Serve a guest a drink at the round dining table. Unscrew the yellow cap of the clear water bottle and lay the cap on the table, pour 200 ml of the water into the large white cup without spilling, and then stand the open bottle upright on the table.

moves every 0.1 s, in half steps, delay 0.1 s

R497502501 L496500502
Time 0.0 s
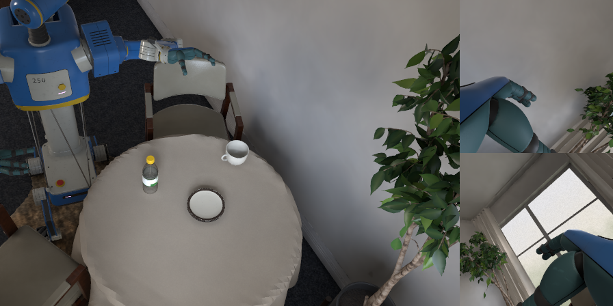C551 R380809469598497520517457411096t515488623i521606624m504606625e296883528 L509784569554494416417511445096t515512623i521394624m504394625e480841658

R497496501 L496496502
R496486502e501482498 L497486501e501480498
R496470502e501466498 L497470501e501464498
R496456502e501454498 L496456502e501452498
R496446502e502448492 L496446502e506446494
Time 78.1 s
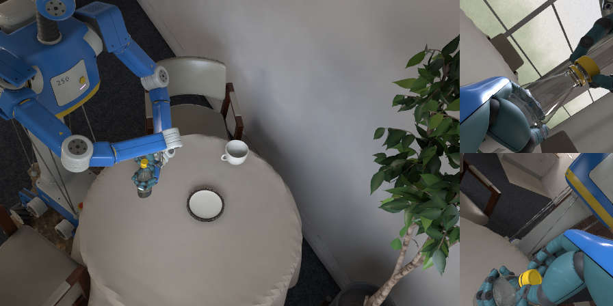C551 R464866516500600501409500541023t515527624i522564625m504566626e415808477 L456891512416486447447493585002t515463620i522442621m504451613e464857625

hold
hold
R496496502t500518495m501492497e508482502
R496494502e508480502
Re508482502
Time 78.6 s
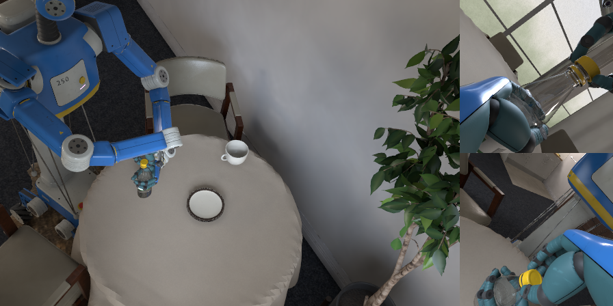C551 R464866516500600500408500540023t514527624i522564625m504566626e416805477 L456891512416486447447493585002t515463620i522442621m504451613e464857625

hold
R497500501
hold
hold
R496478500e504478498
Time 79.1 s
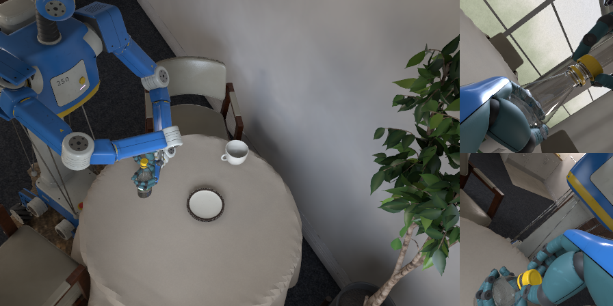C551 R464865516500600500408500540023t514527624i522563625m505566626e416804477 L456891512417486447447493585002t515463620i522442621m504451613e464857625

R493462496500502500500e502462492
R486468480500508500500t502518495e489468479
R479488469500518500500e477484468
R476502467500528500500e467502462
R480508472500534500500e468506464
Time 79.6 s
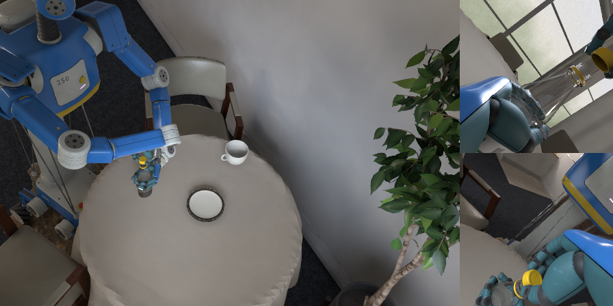C551 R462860512500600500412500548023t514527624i522563625m505566626e412799470 L455891512416486447447493585002t515463620i522442621m504451613e464857625

R484510476500536500500
R482514475500536500500 L500500504
R480514474500536500500 L513496517503494495500
R478514471500538500500 L531492535505486491500
R478516471500538500500 L550488553508478486500
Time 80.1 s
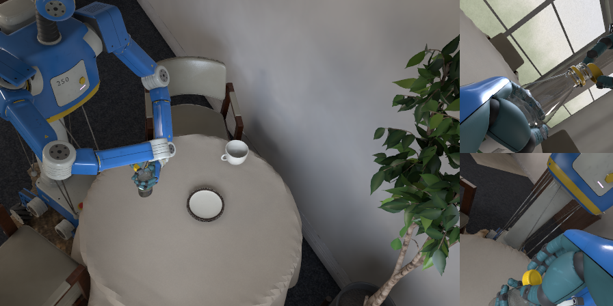C551 R458863506500600500431500573023t514527624i522563625m505566626e402802462 L458891513418489444445493583002t515463620i522442621m504451613e465856630

R476518470502536501500t503518495 L561484566511472486500
R477520468500536500500 L568482573512470484500
R477522468500536500500 L572482578512468484500
R478522471500536500500 L571482577512468484500e475474581
R480524472500538500500 L571482577513468482500
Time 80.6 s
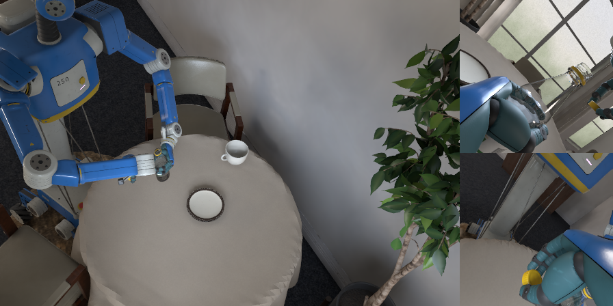C551 R453867498500600500459500591023t515527624i522563625m505566625e389805454 L476887530434504425425494566002t515463620i522442621m504451613e462848652

R481526473501538498500 L572482575511468481500
R480532474501536498500 L571484572510468483500
R481548473500534500500 L570488570512466484500
R480566472500534500500 L572490566512466484500
R482584475500534500500 L573492565513468482500
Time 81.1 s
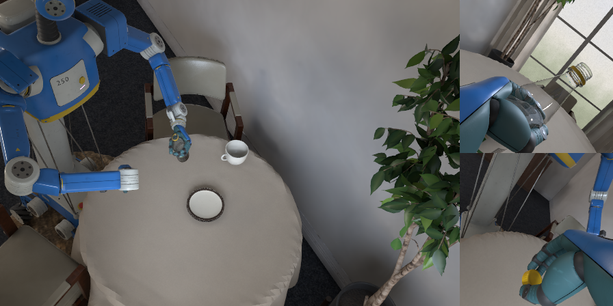C551 R449875492500600500487500599023t515527624i522563625m505566625e379808450 L494884547457519412410500544002t515463620i522442621m504451613e455844664

R486596480500532500500 L571494561513468482500
R490606485500530500500e483542509 L572498559513466482500
R493604489499530497500 L571502556512466484500
R492596493499526497500 L574506556512466484500
R493588496500518500500 L573508553513468482500
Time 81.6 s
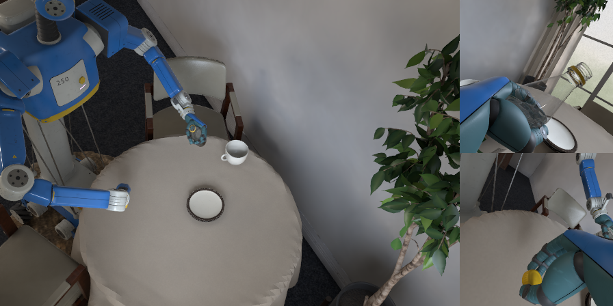C551 R446901487500600500518500598023t515527624i522563625m505566625e372821453 L516884564490534406402512514002t515463620i522442621m504451613e444847670

R496572495 L574510548513468482500
R497558498 L575512547515466483500
R498540499499502497500 L574516544514466485500
R498526499 L575518542512466484500
R497518498 L575518538513468482500
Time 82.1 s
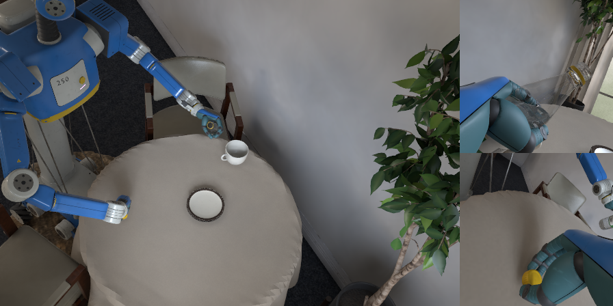C551 R446916486500600500524500597023t515527624i522563625m505566625e373829457 L538888576522542412404526488002t516463620i522442621m504451613e438857660

R496514500 L575520538513466482500
L575520535515466483500
R498504499 L575522535515466483500
R498502499 L571518533512470484500
L563518531511472486500
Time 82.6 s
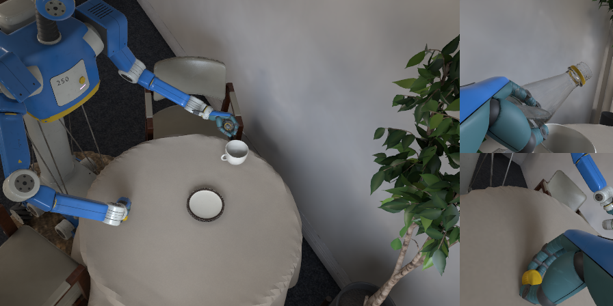C551 R446919486500600500524500597023t515527624i522563625m505566625e373831457 L559894587552545428416542465002t516463620i522442621m504451613e438868637

Rt502519494i499488496m500492497 L551514524510476487500
L536510514510482492500
L519502507
L506496501504496498500
L498496499
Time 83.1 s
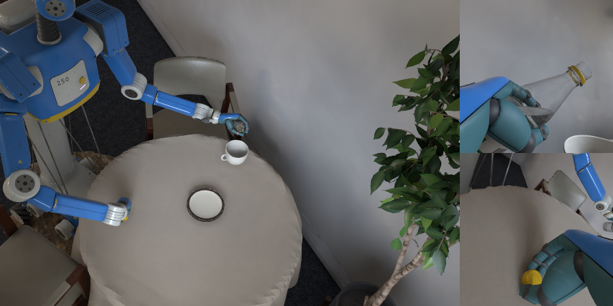C551 R446919486500600500524500597023t515527624i522563625m504566625e373830457 L570897592565545439425550456002t516463620i522442621m504451613e442869622

hold
L497498501502500501500
hold
hold
R497502501t501510498i499494499m500496499 L499502506509500501500e502500497
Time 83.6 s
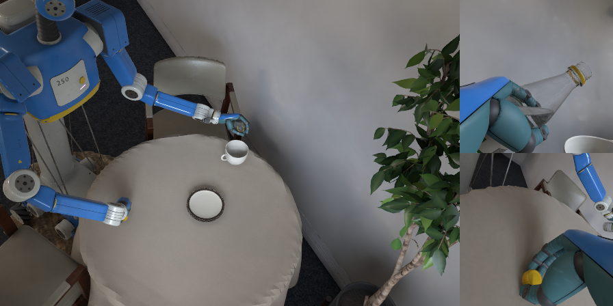C551 R446919486500600500524500597023t515527624i522563625m504566625e373830457 L570897592566545439425550456002t516463620i522442621m504451613e442869622

R497504501t500500501i500499500m500499500 L499508513517500499500t505467483m501503498
Rt500498500i500502500m500502500 L499514513526500499500
Rt500496500i500504500m500504500 L498520511532500498500
Rt500490499i500512499m500511499 L498520508534500497500
R497500498t500486499i500516499m500515499 L497518505532500498500
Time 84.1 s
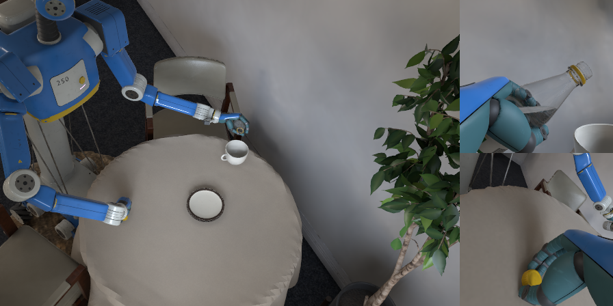C551 R446919486500600500524500597027t515525625i522566626m504568626e373831457 L570901595566553447426557464002t516463620i522442621m505451613e442869621

R497482498t500485499m500515499 L498510503529500499500
R497458498t500492500i499505500m500505500e497468482 L496506502523500500500
R494432494t500500501m500499501e489450472 L496502502519500500500
R487418490503500499500t500503501 L497500501514500499500
R481424482513500498500m500498500 L497498501512500500500
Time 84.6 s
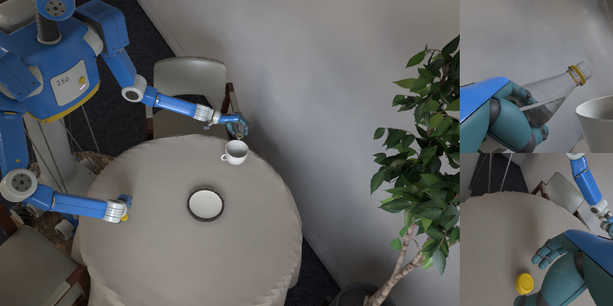C551 R445909486501600500524500597054t515511624i521580625m504581625e370823453 L570904597567563461427565478002t516463620i522442621m506451613e442869619

R475436471525498494500t500502500 L497498501510500499500t507458475i497528487m499499506
R469446463533498492500
R465446458537500492500 L497498498505500499500
R463448457536500494500 L497498501504500500500t507457474i498527487m500503499
R465450458533500492500 L497498501506500501500
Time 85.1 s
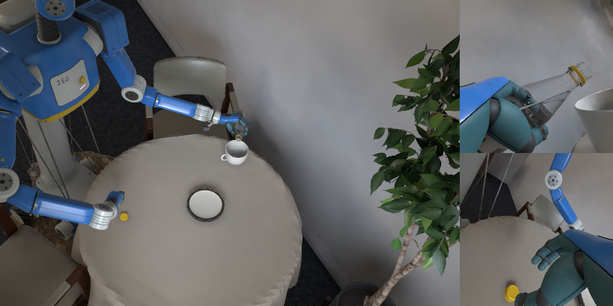C551 R439892479506597524523476594051t515514624i521580625m504580625e359821450 L570904597568564464428567482001t515463619i522444621m505450619e442869619

R471460466527500493500
R478470475522500494500e490496497 L497498501505500499500
R487484487 L499498502505500499500
hold
R496502500 L497496501504500500500
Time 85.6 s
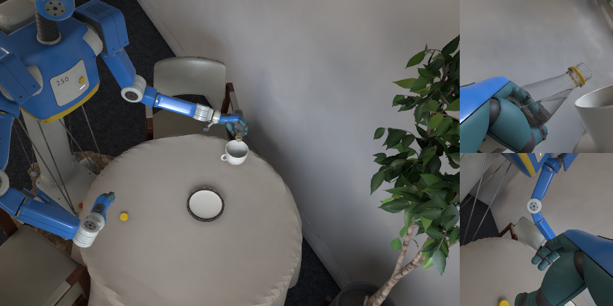C551 R434884473510591541521458588051t515514624i521580625m504580625e355821450 L570905597568565466428567484000t514463619i521444621m505451618e442869619

L497496501504500500500
L496496502505500499500
L497496501505500499500
L497496501504500500500
L497496501504500500500
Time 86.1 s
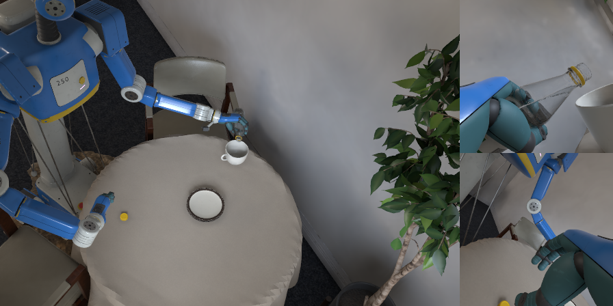C551 R434884473510591541521458588051t515514624i521580625m504580625e355820450 L571904598568566468428568487000t514463619i521444621m505451618e441869620

L496498502506500501500
L497498501
L497496501504500500500
L497496501505500499500
hold
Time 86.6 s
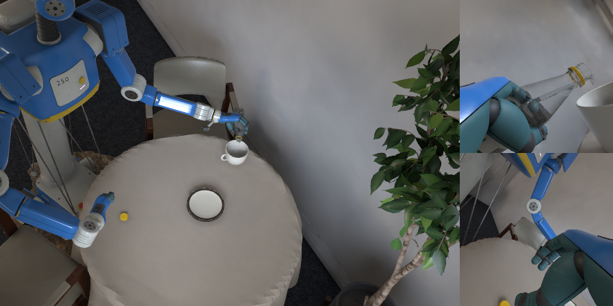C551 R434884473510591541521458588051t515514624i521580625m504580625e355820450 L571903598568567470428568488000t514463619i521444621m505451618e441869621

L498496499504500500500
L497496498504500500500
L497496501504500500500
hold
L497498501503500499500
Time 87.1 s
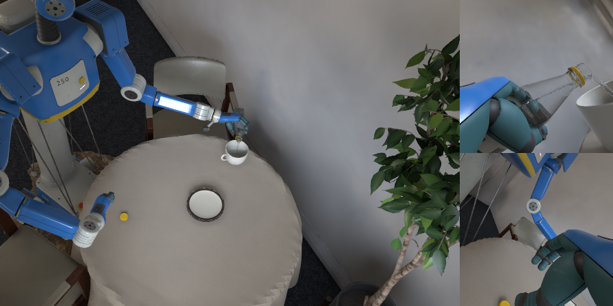C551 R434884473510591541521458588051t515514624i521580625m504580625e355820450 L571903598568568473428569491000t514463619i521444621m505451618e441869621

hold
hold
hold
hold
hold
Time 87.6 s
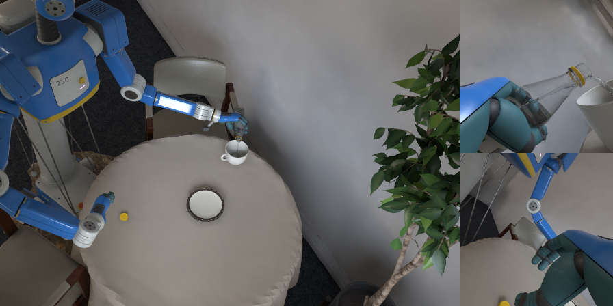C551 R434884473510591541521458588051t515514624i521580625m504580625e355820450 L571903598569568473428569491000t514463619i521444621m505451618e441869621

hold
hold
hold
hold
hold
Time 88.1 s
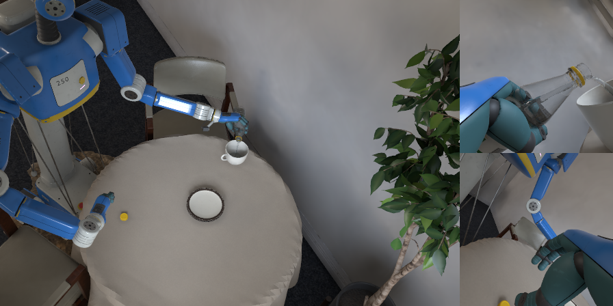C551 R434884473510591541521458588051t515514624i521580625m504580625e355820450 L571903598569568473428569491000t514463619i521444621m505451618e441869621

hold
hold
hold
hold
hold
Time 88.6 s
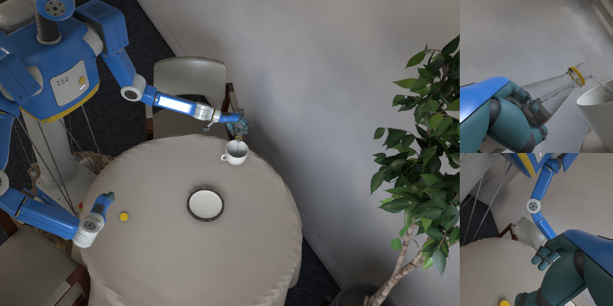C551 R434884473510591541521458588051t515514624i521580625m504580625e355820450 L571903598569568473428569491000t514463619i521444621m505451618e441869621

hold
hold
hold
hold
hold
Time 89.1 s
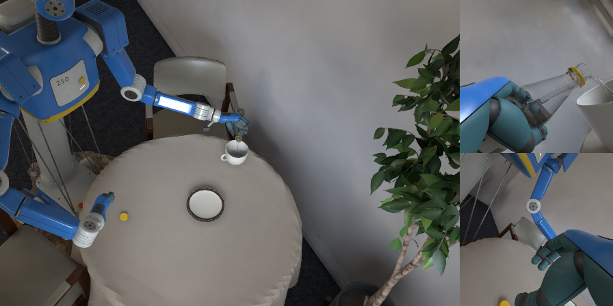C551 R434884473510591541521458588051t515514624i521580625m504580625e355820450 L571903598569568473428569491000t514463619i521444621m505451618e441869621

hold
hold
hold
hold
hold
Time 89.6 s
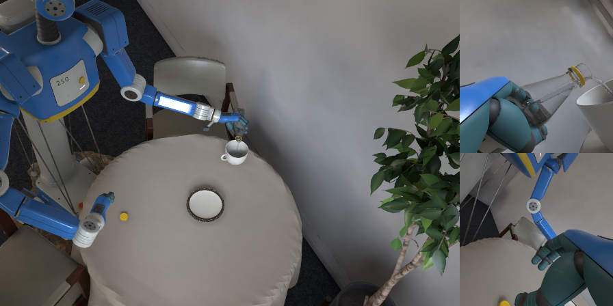C551 R434884473510591541521458588051t515514624i521580625m504580625e355820450 L571903598569568473428569491000t514463619i521444621m505451618e441869621

hold
hold
hold
hold
hold
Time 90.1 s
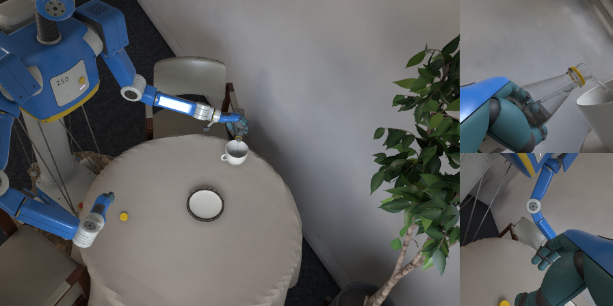C551 R434884473510591541521458588051t515514624i521580625m504580625e355820450 L571903598569568473428569491000t514463619i521444621m505451618e441869621

hold
hold
hold
hold
hold
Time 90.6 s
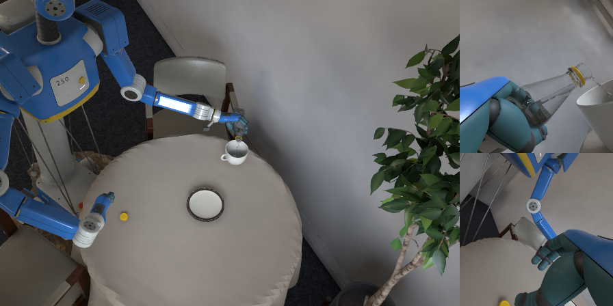C551 R434884473510591541521458588051t515514624i521580625m504580625e355820450 L571903598569568473428569491000t514463619i521444621m505451618e441869621

hold
hold
hold
hold
hold
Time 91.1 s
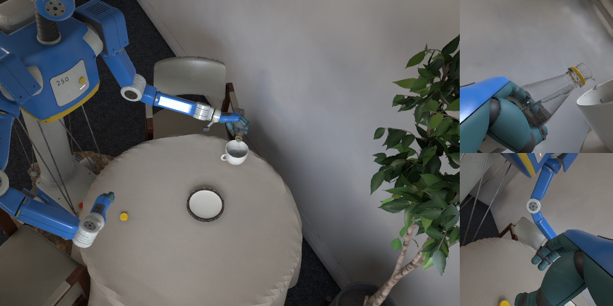C551 R434884473510591541521458588051t515514624i521580625m504580625e355820450 L571903598569568473428569491000t514463619i521444621m505451618e441869621

hold
hold
hold
hold
hold
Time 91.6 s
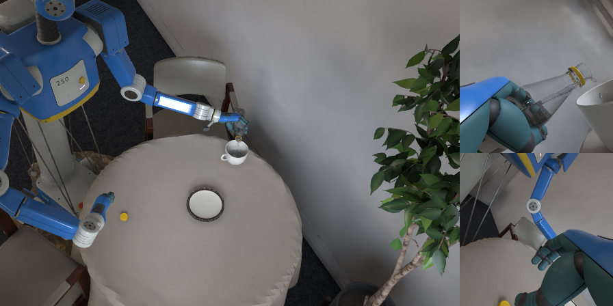C551 R434884473510591541521458588051t515514624i521580625m504580625e355820450 L571903598569568473428569491000t514463619i521444621m505451618e441869621

hold
hold
hold
hold
hold
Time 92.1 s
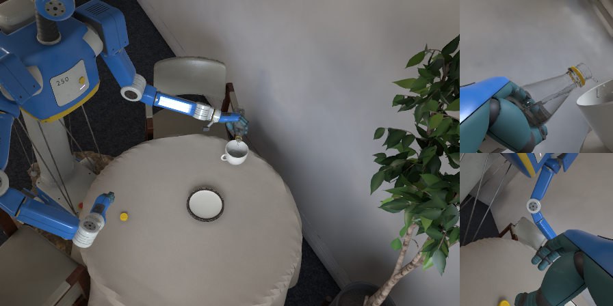C551 R434884473510591541521458588051t515514624i521580625m504580625e355820450 L571903598569568473428569491000t514463619i521444621m505451618e441869621

hold
hold
hold
hold
hold
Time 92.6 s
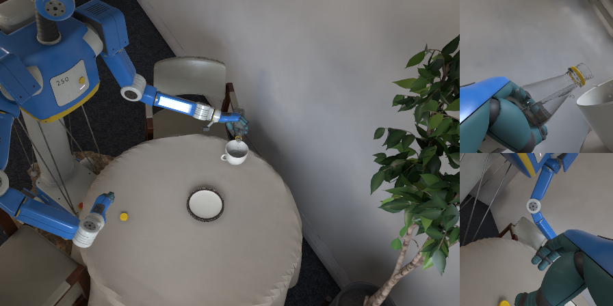C551 R434884473510591541521458588051t515514624i521580625m504580625e355820450 L571903598569568473428569491000t514463619i521444621m505451618e441869621

hold
hold
hold
hold
hold
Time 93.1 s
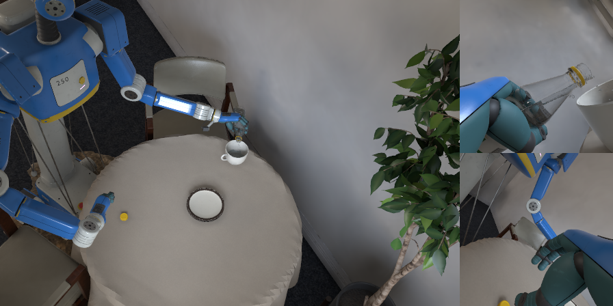C551 R434884473510591541521458588051t515514624i521580625m504580625e355820450 L571903598569568473428569491000t514463619i521444621m505451618e441869621

hold
hold
hold
hold
hold
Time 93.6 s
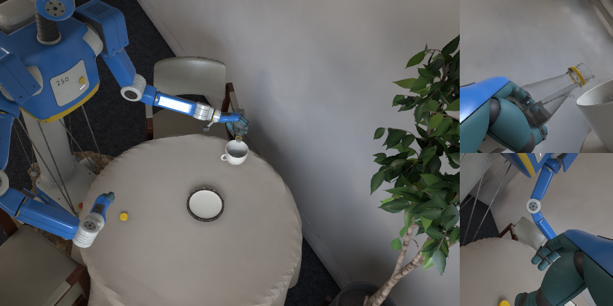C551 R434884473510591541521458588051t515514624i521580625m504580625e355820450 L571903598569568473428569491000t514463619i521444621m505451618e441869621

hold
hold
hold
hold
hold
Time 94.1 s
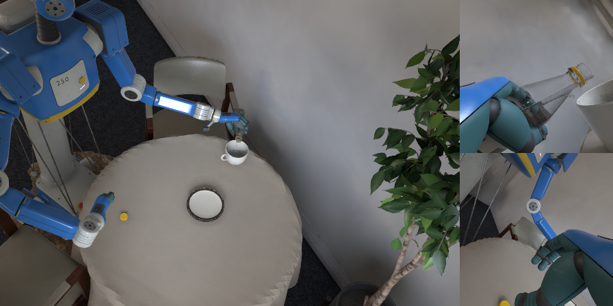C551 R434884473510591541521458588051t515514624i521580625m504580625e355820450 L571903598569568473428569491000t514463619i521444621m505451618e441869621

hold
hold
hold
hold
hold
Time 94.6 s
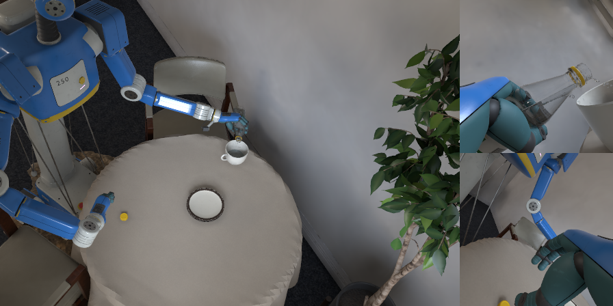C551 R434884473510591541521458588051t515514624i521580625m504580625e355820450 L571903598569568473428569491000t514463619i521444621m505451618e441869621

hold
hold
hold
hold
hold
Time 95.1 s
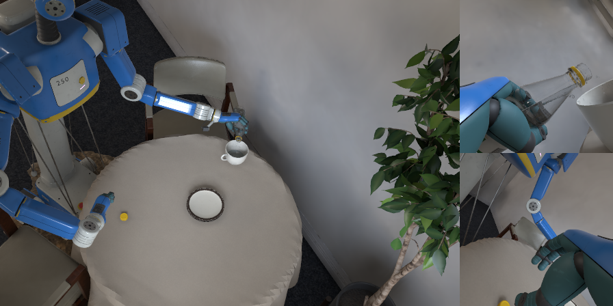C551 R434884473510591541521458588051t515514624i521580625m504580625e355820450 L571903598569568473428569491000t514463619i521444621m505451618e441869621

hold
hold
hold
hold
hold
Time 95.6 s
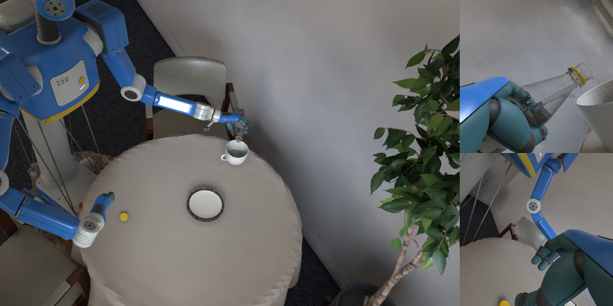C551 R434884473510591541521458588051t515514624i521580625m504580625e355820450 L571903598569568473428569491000t514463619i521444621m505451618e441869621

hold
hold
hold
hold
hold
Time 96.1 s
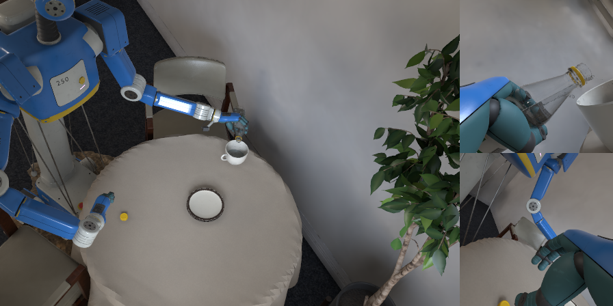C551 R434884473510591541521458588051t515514624i521580625m504580625e355820450 L571903598569568473428569491000t514463619i521444621m505451618e441869621

hold
hold
hold
hold
hold
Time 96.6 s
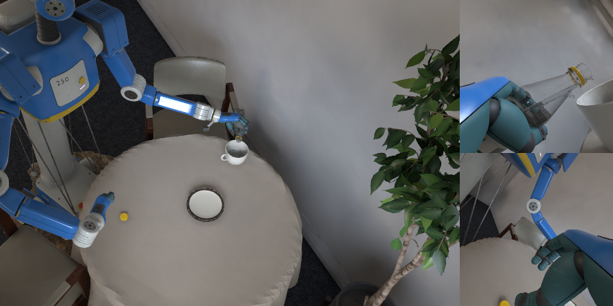C551 R434884473510591541521458588051t515514624i521580625m504580625e355820450 L571903598569568473428569491000t514463619i521444621m505451618e441869621

hold
hold
hold
hold
hold
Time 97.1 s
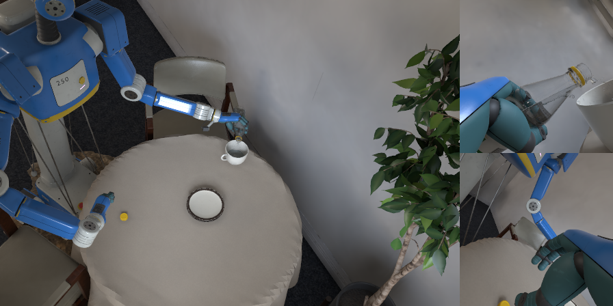C551 R434884473510591541521458588051t515514624i521580625m504580625e355820450 L571903598569568473428569491000t514463619i521444621m505451618e441869621

hold
hold
hold
hold
hold
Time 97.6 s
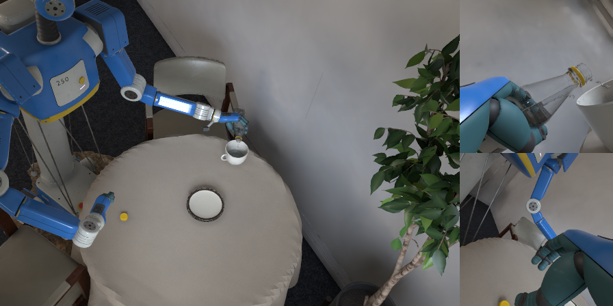C551 R434884473510591541521458588051t515514624i521580625m504580625e355820450 L571903598569568473428569491000t514463619i521444621m505451618e441869621

hold
hold
hold
hold
hold
